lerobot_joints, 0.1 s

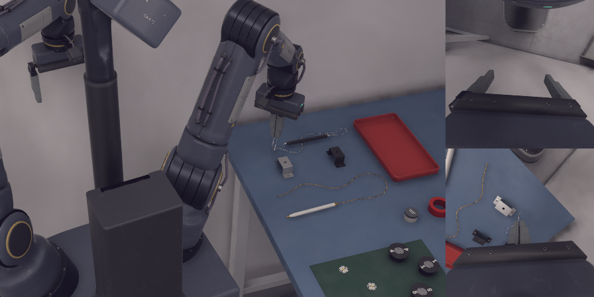R joints 38 5 -20 110 -12 49 2, 235 -518 906, 0 0 -100, 80 60 0, 1. L joints -47 28 -2 84 -13 83 48, 375 -40 1080, 0 0 -100, 0 100 0, 110. Torso joints 472. Camera -965 281 2065, 67 -36 -65, -45 -89 4
{"right_j1.pos": 37.7, "right_j2.pos": 5.0, "right_j3.pos": -19.8, "right_j4.pos": 109.5, "right_j5.pos": -11.7, "right_j6.pos": 49.3, "right_j7.pos": 2.4, "right_grip.pos": 1, "left_j1.pos": -47.2, "left_j2.pos": 28.3, "left_j3.pos": -2.3, "left_j4.pos": 83.6, "left_j5.pos": -13.0, "left_j6.pos": 82.8, "left_j7.pos": 48.4, "left_grip.pos": 100, "t1.pos": 472.1}

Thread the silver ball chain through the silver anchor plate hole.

{"right_j1.pos": 40.8, "right_j2.pos": 3.8, "right_j3.pos": -21.9, "right_j4.pos": 110.2, "right_j5.pos": -10.2, "right_j6.pos": 48.8, "right_j7.pos": -3.7, "right_grip.pos": 2, "left_j1.pos": -47.2, "left_j2.pos": 28.3, "left_j3.pos": -2.3, "left_j4.pos": 83.6, "left_j5.pos": -13.0, "left_j6.pos": 82.8, "left_j7.pos": 48.4, "left_grip.pos": 100, "t1.pos": 472.1}
